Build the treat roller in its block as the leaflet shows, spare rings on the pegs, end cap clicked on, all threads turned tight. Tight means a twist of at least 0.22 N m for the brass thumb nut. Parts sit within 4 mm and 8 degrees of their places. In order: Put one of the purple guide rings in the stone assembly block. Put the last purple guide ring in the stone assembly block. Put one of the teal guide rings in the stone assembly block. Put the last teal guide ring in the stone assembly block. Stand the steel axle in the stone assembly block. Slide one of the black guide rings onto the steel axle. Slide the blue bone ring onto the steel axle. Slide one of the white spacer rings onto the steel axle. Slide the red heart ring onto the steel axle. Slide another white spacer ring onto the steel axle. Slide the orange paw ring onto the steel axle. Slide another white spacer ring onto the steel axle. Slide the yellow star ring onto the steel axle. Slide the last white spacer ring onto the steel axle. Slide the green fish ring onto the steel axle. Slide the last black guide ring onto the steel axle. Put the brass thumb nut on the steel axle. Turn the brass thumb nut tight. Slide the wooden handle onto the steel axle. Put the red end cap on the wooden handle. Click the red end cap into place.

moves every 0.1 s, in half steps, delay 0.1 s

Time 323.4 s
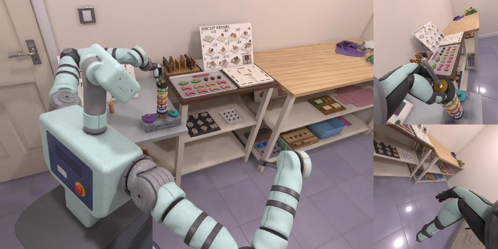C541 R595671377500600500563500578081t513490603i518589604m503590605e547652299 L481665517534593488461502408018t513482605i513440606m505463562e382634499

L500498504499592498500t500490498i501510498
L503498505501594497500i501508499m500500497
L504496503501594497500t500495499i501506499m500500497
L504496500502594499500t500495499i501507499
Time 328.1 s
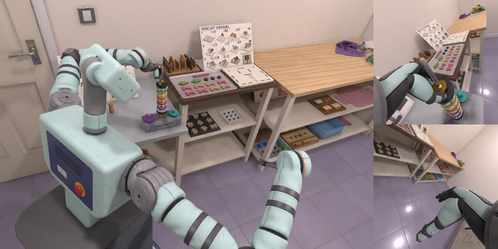C541 R595671377500600500563500578081t513490603i518589604m503590605e547652299 L481665517536593493474504404016t513481604i513442605m506464562e384634499

Lt503469488i505531486m500500497
Lm500500497
L497496499500506500500
L497496499500516500500m500500497
L497496499500526500500
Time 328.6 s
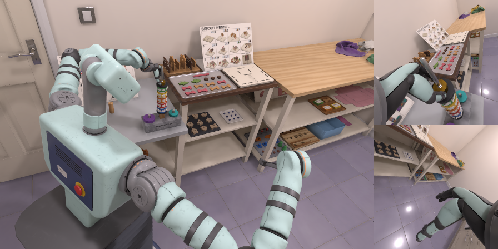C541 R595671377500600500563500578081t513490603i518589604m503590605e547652299 L481665517536593493472503404015t513480604i513442605m506463558e384634499

L496496502500536500500
L496496502499538498500m500500498
L498496501499532498500
L498496501500520500500
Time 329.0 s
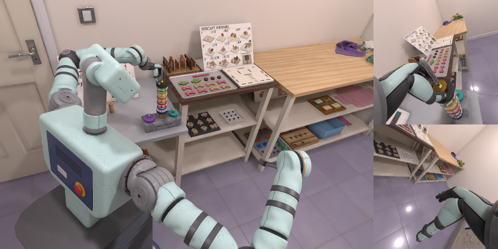C541 R595671377500600500563500578081t513490603i518589604m503590605e547652299 L481665517533593484450503414015t513480604i513442605m506463555e380636499

Lm500499498
L497496499500502500500
hold
hold
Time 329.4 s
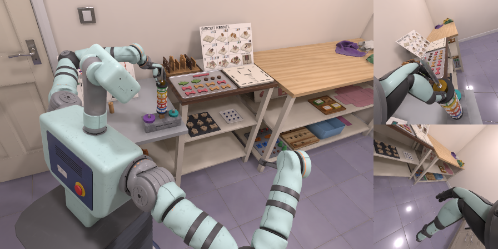C541 R595671377500600500563500578081t513490603i518589604m503590605e547652299 L481665517532593481442503418015t513480604i513442605m506462553e380637499

L497496499500512500500
L497496499500526500500
L498498501500538500500
L500496500499548498500
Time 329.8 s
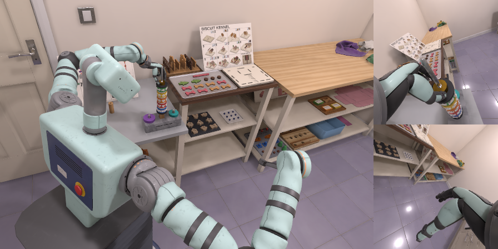C541 R595671377500600500563500578081t513490603i518589604m503590605e547652299 L481665517529593477432503427015t514480604i513442605m506462553e379638499

L500496500499552498500
L499496503500552500500
L500496500502544499500
L499496498502532499500
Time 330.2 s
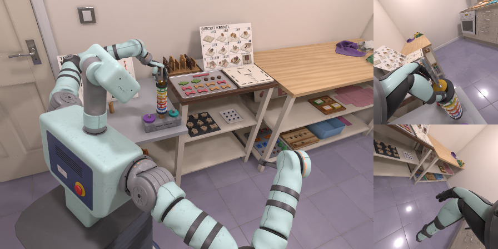C541 R595671378500600500563500578081t513490603i518589604m503590605e547652299 L481665517518593468410503457015t514480604i513442605m506462553e383642500

L497496499500516500500
hold
L496496497
hold
L496496497500502500500
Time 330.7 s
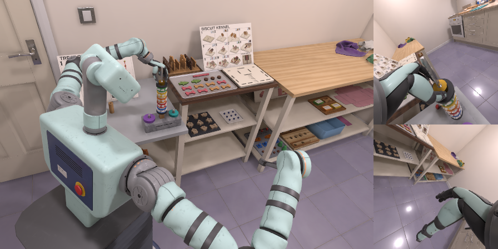C541 R595671378500600500563500578081t513490603i518589604m503590605e547652299 L481665517515593466406503466015t514480604i513442605m506462553e385644500

L497496499500512500500
L497496499500524500500
L499496498500538500500
L500496500500548500500
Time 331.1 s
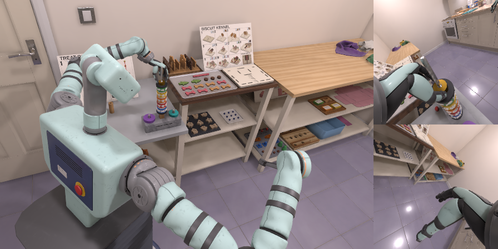C541 R595671377500600500563500578081t513490603i518589604m503590605e547652299 L481665517511593464402503478015t515480604i513442605m506462553e387644501

L500496500500554500500
L499496498500552500500
L499496498500542500500
L498496496502530499500
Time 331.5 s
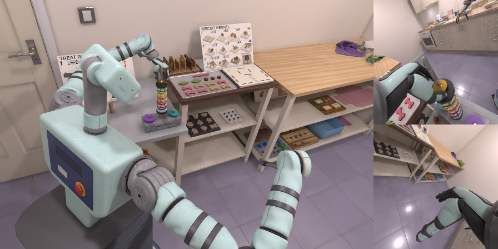C541 R596671378500600500563500578081t513490603i518589604m503590605e547652299 L481665517497593463401503516015t516480604i513442605m506462553e399646502

L498496496503516501500t499470488
L496496497501506502500
hold
hold
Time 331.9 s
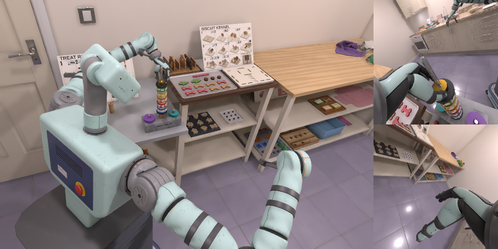C541 R595671377500600500563500578081t513490603i518589604m503590605e547652299 L482665517493593464404503526015t516480604i513442605m506462553e405645501

L496496497500506500500
L496496497500512500500
L497496499500516500500t497470488
L496496497500514500500
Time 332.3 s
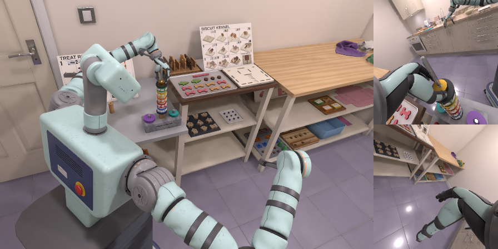C541 R595671377500600500563500578081t513490603i518589604m503590605e547652299 L482665517491593464405503532015t516480604i513442605m506462553e406645501

L496496497500508500500
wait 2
L495496498500502500500t498477492i504525491
Lt499492498i501509498
Lt500501500i500499500
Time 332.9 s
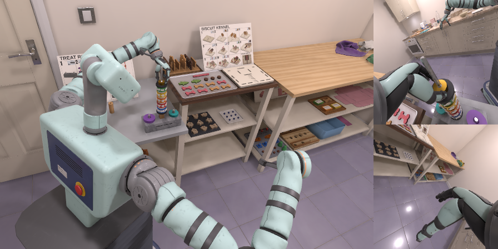C541 R596671377500600500563500578081t513490603i518589604m503590605e547652299 L482665517490593464407503536016t515480604i513442605m506462553e409645501

Lt500501500i500499500
Lt500502500i501499500
Lt500502500i501499500
Lt499507500i500495500m500500501
Li500492500m500501505
Lt498505500
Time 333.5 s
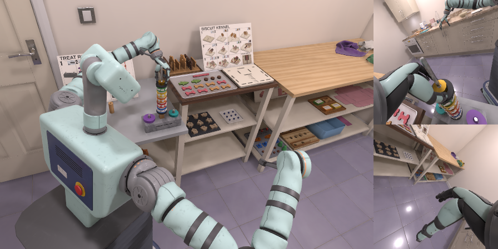C541 R595671377500600500563500578081t513490603i518589604m503590605e547652299 L481665517489593464407503537021t515484604i513438605m506462553e409645501

Li500498500m500500505
L497498499500498500500i500501500m500500505
L497498499500482500500t499500500m500500505
L496496500500462500500
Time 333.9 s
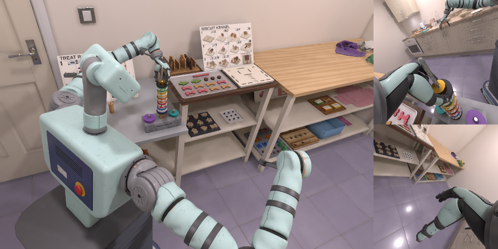C541 R595671377500600500563500578081t513490603i518589604m503590605e547652299 L481665517489593464407503536028t513488604i512432605m506463559e409645501

L491496500500438500500
L490496499500420500500t500499500
L490496499500414500500
L492498498500414500500
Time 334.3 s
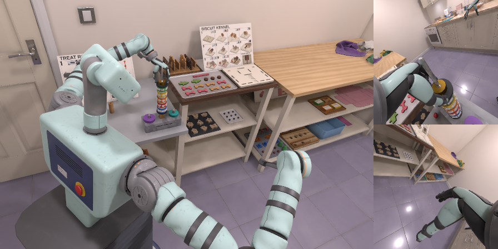C541 R595671377500600500563500578081t513490603i518589604m503590605e547652299 L481665517505593463400502493028t513488604i512433605m506463562e393646501

L494498497502414499500e444476490
L495496496501412497500
L497496495499412498500
L495498496500416500500
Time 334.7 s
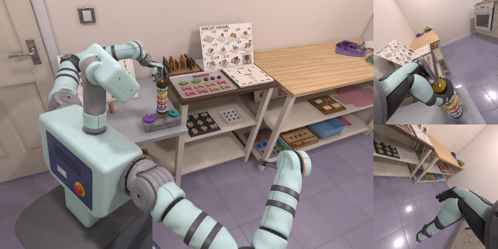C541 R595670377500600500563500578081t513490603i518589604m503590605e547652299 L481665517526593475426503433027t513488605i512433605m506463562e380640499

L496496497500430500500
L499496498500450500500
L499496498500474500500
hold
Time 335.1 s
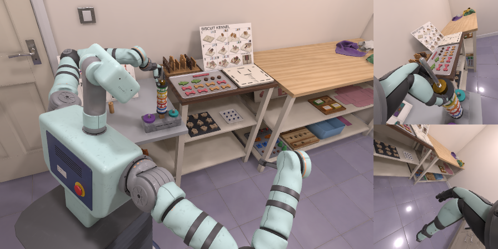C541 R595671377500600500563500578081t513490603i518589604m503590605e547652299 L481665517535593491468503405027t513488605i512433605m506463562e383635499

L496496500500498500500
hold
hold
Lt500497500i500503500
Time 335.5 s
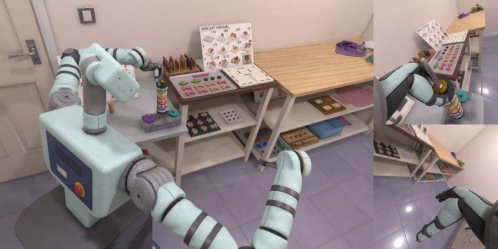C541 R595671377500600500563500578081t513490603i518589604m503590605e547652299 L481665517536593492472503404027t513488605i512433605m506463562e384634499

Lt500495500i500505500
Li500505500
Lt499496500i500505500
Lt499496500i500505500
Lt500496500i500506500
Lt500496500i500501500
